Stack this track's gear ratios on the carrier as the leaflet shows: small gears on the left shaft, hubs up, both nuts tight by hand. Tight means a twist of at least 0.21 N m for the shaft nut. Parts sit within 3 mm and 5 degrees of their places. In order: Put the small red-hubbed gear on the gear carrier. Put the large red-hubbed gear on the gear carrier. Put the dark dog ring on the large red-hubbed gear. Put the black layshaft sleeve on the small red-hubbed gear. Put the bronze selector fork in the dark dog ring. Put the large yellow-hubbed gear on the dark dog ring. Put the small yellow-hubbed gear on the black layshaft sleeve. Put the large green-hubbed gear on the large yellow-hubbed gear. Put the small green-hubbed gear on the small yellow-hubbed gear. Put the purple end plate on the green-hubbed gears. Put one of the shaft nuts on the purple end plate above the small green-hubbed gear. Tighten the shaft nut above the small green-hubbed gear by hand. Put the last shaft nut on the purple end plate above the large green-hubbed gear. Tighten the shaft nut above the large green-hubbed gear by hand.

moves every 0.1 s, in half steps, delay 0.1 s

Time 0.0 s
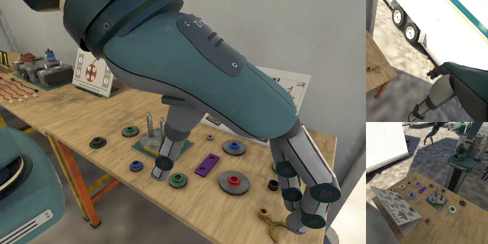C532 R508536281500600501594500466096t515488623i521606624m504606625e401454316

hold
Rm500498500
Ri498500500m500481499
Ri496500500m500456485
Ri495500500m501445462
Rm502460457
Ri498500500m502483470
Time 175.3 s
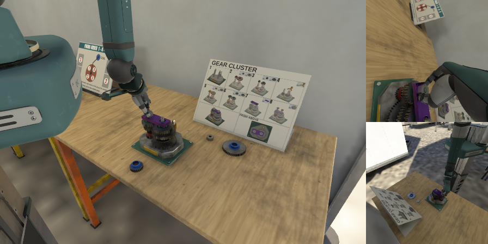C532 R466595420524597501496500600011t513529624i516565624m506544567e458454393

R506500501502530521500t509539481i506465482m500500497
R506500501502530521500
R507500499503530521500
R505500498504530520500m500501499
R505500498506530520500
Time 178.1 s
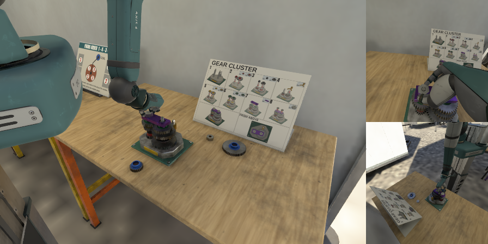C532 R467595419470584546584500555015t515526624i515568625m506545563e467466395

Rt500490500i500509500m500499504
Rt500491500m500500506
Rm500500506
Ri500501500m500500506
Ri500500501m500499505
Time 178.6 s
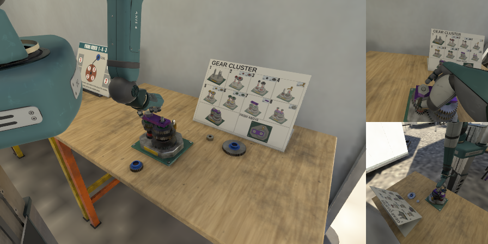C532 R467595420470584546584500555028t515517624i515577625m506544570e467466395

hold
Rm500500502
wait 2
R499500502494494495500t500501501i500499500
R498498504487486490500
R500496504483482488500
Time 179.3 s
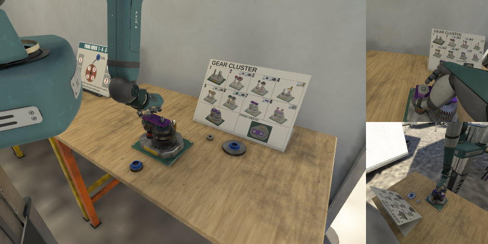C532 R467595420471586542582500558028t515517624i515576626m506543574e466464394

R498498504481478485500t500501500
R498498504482474483500
R498498504482474483500
R498498504483474484500
R498498504486472483500
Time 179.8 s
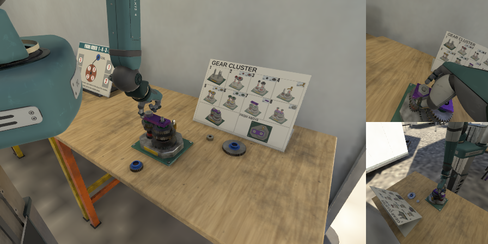C532 R467595420477595521567500574026t515518625i515576626m506543574e464457392

R498498504486472483500
R497498503488472483500
R497498503490472482500
R497500503490472482500
R497500503490472482500
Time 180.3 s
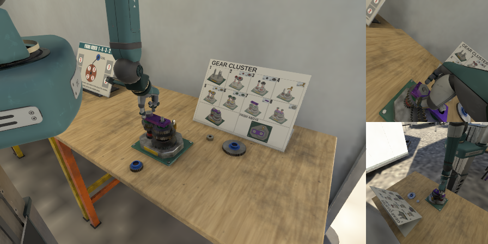C532 R467595420491599505545499589026t515518625i515576626m506543574e462454391

R497500503493470481500
R496500500494470480500
R496500500495472482500t500504500i500495500
R496500500496478485500t500510498i501489498m500500499
R497500501499484488500t500504500i500496500m499500500
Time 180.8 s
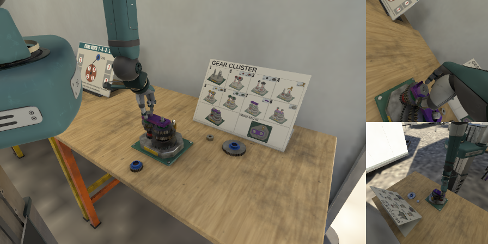C532 R466595420507600499521500598025t515519625i515575626m506543574e460454392

R498500499499492493500t500511498i501489498m500500499
Rt500498501i500502501m500500501
R500500500500500500500
Rt500504499i500495499
Rt502523493i503477493m500500497
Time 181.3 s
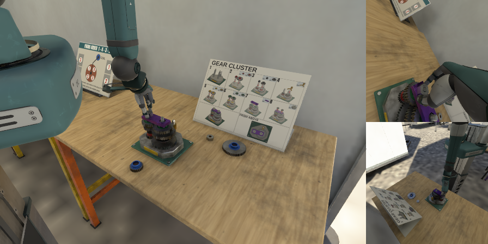C532 R466595420512599499514500599016t515525624i516568625m506543574e460454392

Rt504537485i506464484
Rt505539481i507462480m500500497
Rt505540481i507462480m500500497
R503498499501508507500m500500497
R503498499503518512500m500500497
R504500500503524517500m500500497
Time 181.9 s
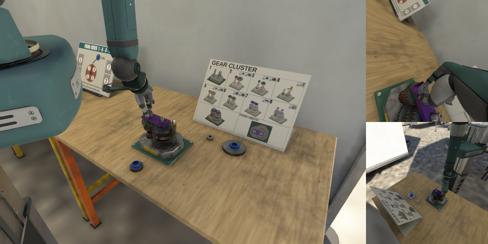C532 R466595420510599499516500599010t514529624i515565625m506543569e460454392

R505500498504528520500
R508498497506530520500t509539481m500500497
R508500497507530519500
R506500496509530519500
R506500496511530518500t511539481m500501498
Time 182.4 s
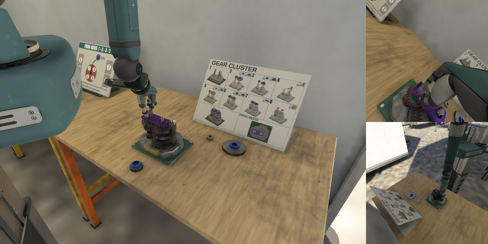C532 R466595420492600504543500590010t511529623i516565625m506543565e462455392

R507500494511530518500
R507500494511530518500
R505500494513530519500
R505502494516528518500
R505502494517528516500
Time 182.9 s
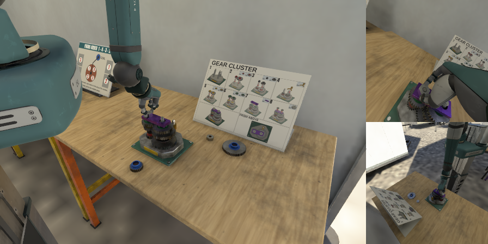C532 R466595420478596519566500575011t510529623i516565625m506544563e464458392

R505502494518528517500
R506502492520528518500t514539481
R506504492521526516500
R504504491523524517500
R504504491524524515500
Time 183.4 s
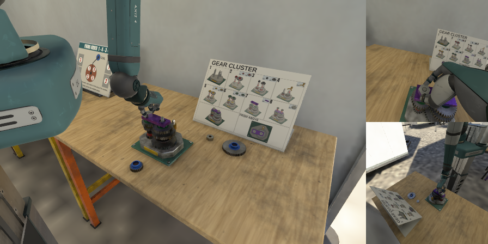C532 R466595420471587539580500560010t509530623i517565625m506544563e466464394

R505504494521518512500
R505504494516514509500t516538481
R504504495511508505500
R506502496
hold
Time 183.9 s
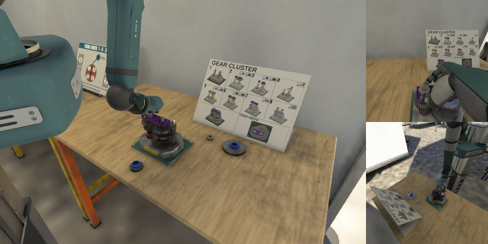C532 R466595420469577556588500548010t509531623i516567626m506544563e467471396

hold
R505500498t510520494i502478493
R507498499t500499500i500499500
Rt500498500i500502500
Rt500496500i500504500
Rt502489500i500510499m500499503
R503500497t505487501i499510499m500500506
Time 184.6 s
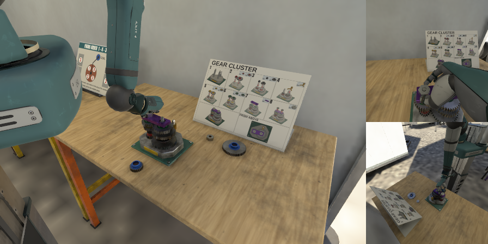C532 R467595420469576557588500548016t509526623i516571626m506544563e467471396

Rt505491501i499504499m500499507
Rt504497501i499500500m500500506
Rm500500505
Rt501501500
Rt501501500i500499500m500500502
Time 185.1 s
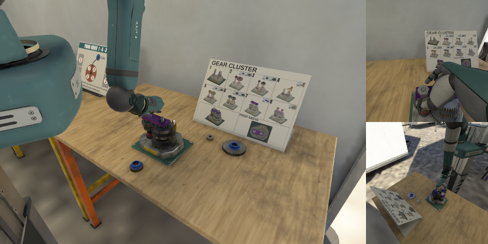C532 R467595419470576557588500547029t514516624i515577625m506544572e467472396

hold
hold
R504470502499498497500t500502500i500497500
R510442502497496492500t501508499i501492499m500500498
R518444504494490484500t500503500i500497500m499500500
R526460505490484473500t500499500i500502500m500500501
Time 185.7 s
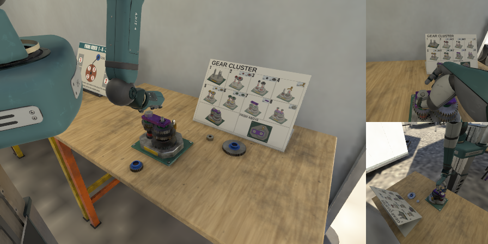C532 R469587420472579555587496549021t516521624i516571625m506544573e468461392

R532474508489482471500
R533482509489482471500
R532488508489482471500
R532492508489482471500
R532498508487482470500
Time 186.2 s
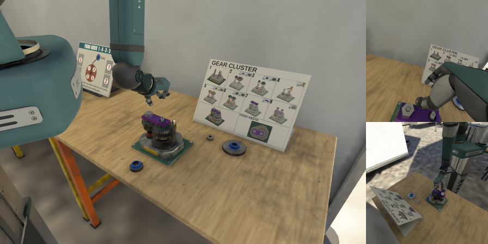C532 R477582421487589543574480564025t515519624i515575625m506543574e470454388

R532502508487482470500
R531504505488482473500
R531506505488482473500
R531510505487482470500
R531516505487482470500
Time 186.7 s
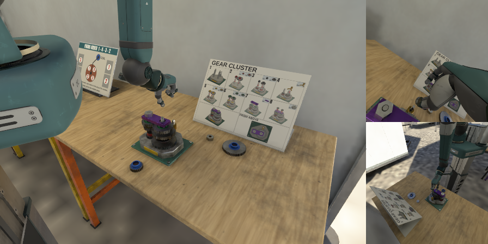C532 R486583423506595531555471578026t515519624i515575625m506544574e473454386

R532520506486482472500
R531524503486482472500
R531526503486482472500
R531530503486482472500
R531532503486482472500
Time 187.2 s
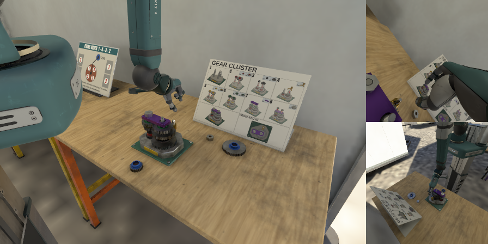C532 R496589424527594522532470590026t515519624i515575625m506544574e477460387

R531534503485482471500
R531534503485482471500
R531534503486482472500
R532534502486484474500
R532534502484484473500
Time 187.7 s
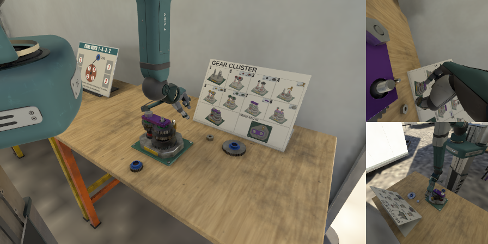C532 R504598425547587516510477597026t515519624i515575625m506544574e481468388

R530536501485482471500
R530542503485482471500
R531558503484484473500
R530572501485484475500
R522572499488488479500
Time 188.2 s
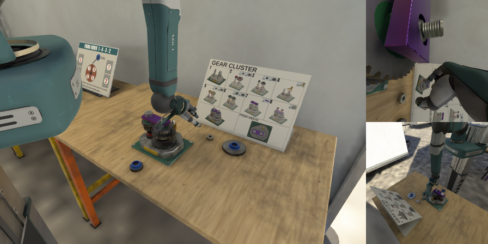C532 R515611425567573513488493599026t515519624i515575625m506544574e485486389

R515558500491492485500
R506532501
R500510500
R498500499500500500500
hold
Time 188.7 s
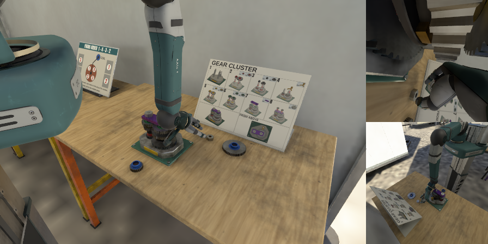C532 R518621425573567513483500599026t515519624i515575625m506544574e486495388

R502500501
R514508502500502500500
R528518502500504500500
R533522504500506500500
R531524503t500504500i500496500
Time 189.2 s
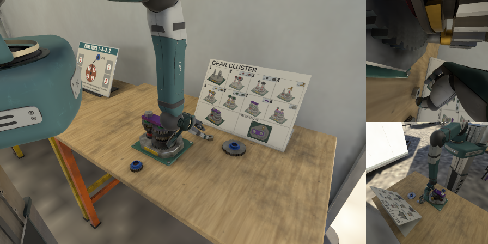C532 R523624426573567511485500599026t515519624i515575625m506544574e487498387

R521522503500504500500
R511520501t500504500i500496500
Rt500501500i500499500
Rt500505499i500494499m500500498
R500500500t500501500i500499500m499500500
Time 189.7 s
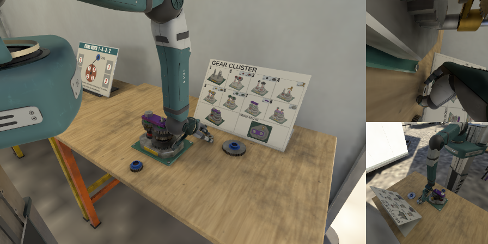C532 R526628426574567510487500599016t515525623i516568625m506543573e488502386

Rt500504500i500495500m500500499
Rt500502501i500498501m500500501
Ri500497501
Rt500499500i500499500
Rt500505499i500494498m500500499
Rt501510497i501490496m500500497
Rt501512497i501489497
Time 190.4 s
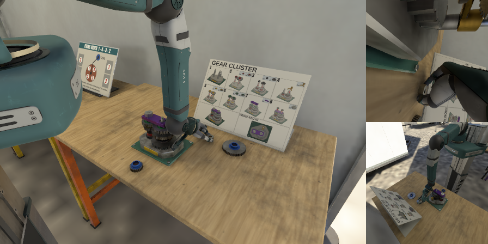C532 R526629426574567510487500599014t515526624i515565625m506543573e488502386

Rt501513497i502489497m500500497
Rm500500497
Rm500500497
Rm500500497
R495486498
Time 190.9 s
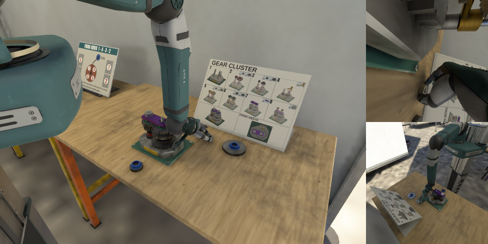C532 R526628426574567510487500599012t516527624i516565625m506544568e488502386

R483462494500498500500m500500497
R467440491500496500500
R451430486500492500500m500500497
R440428481500492500500
R439430479500490500500
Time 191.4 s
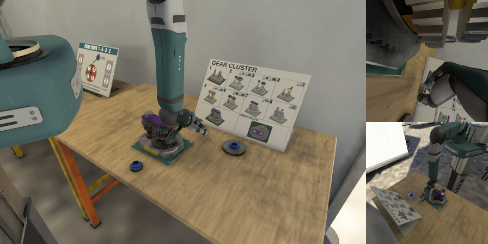C532 R517615424573567513483500599012t516527624i516565625m506544564e485486389

R436434477500490500500m500501499
R432436476500488500500
R430438475500488500500
R428442474500488500500
R425448472500486500500
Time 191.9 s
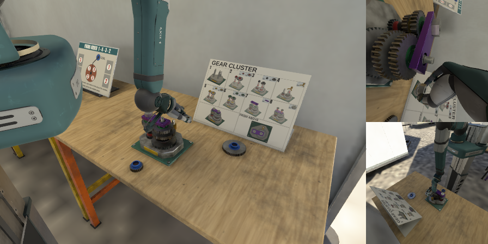C532 R498597418571567520473500596013t516527624i516565625m506545563e476470391

R421456471501484498500
R427470471501486498500
R441488475500488500500
R463498485500492500500
R484500493500496500500
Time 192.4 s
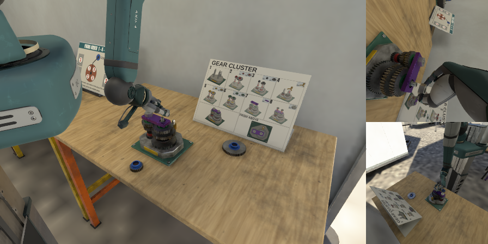C532 R480589411568567529461500592013t516527624i516565625m506545563e467466394

hold
hold
hold
R500510500
R500520500
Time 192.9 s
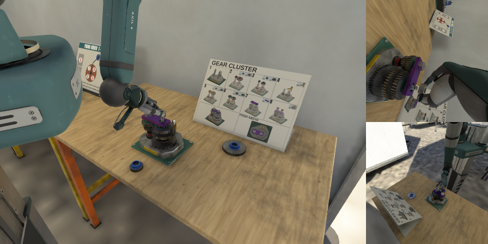C532 R479589410568567530460500592013t516527624i516565625m506545563e467466395

R500522500
R500518500
R500510500
R500504500
hold
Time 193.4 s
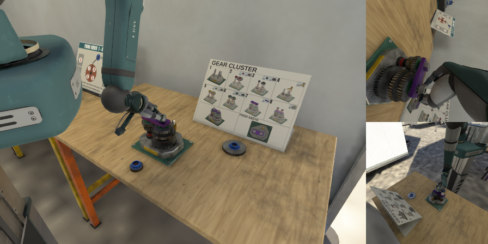C532 R479593410568567530460500592013t515527624i516565625m506545563e467472396

hold
Rt502509498i501492498
R502500501t500503499i500497499
Rt500499500i500501500
Rt500497500i500503500
R500500500t500495500i500505500
Rt500495500i500506500m500499505
